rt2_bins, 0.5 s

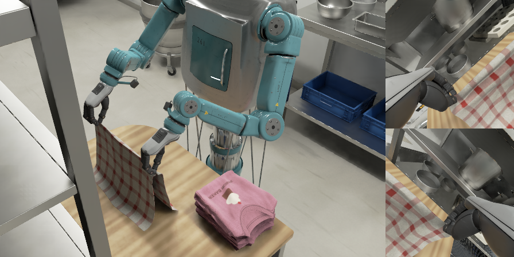R 530 -122 1017, 9 0 -100, 100 0 9, 0, tips 15 43 122, 19 56 124, 4 55 124. L 529 187 1016, 9 0 -100, -100 0 -9, 0, tips 16 -42 123, 23 -56 125, 4 -53 124. Base. Camera 1019 901 1848, -53 -58 -62, -74 67 0

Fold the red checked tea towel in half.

0 135 128 150 129 123 127 255 128 128 128 129 127 128 127 127 128 136 128 151 128 123 128 255 128 128 128 128 128 128 128 128 128 128 128 128
